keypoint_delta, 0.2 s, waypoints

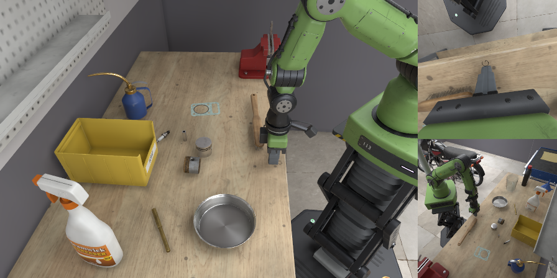R 160 675 635, 0 100 0, -12 0 -99, 0. Camera 687, -3 68 74, 100 5 0

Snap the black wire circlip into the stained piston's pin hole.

R505500500
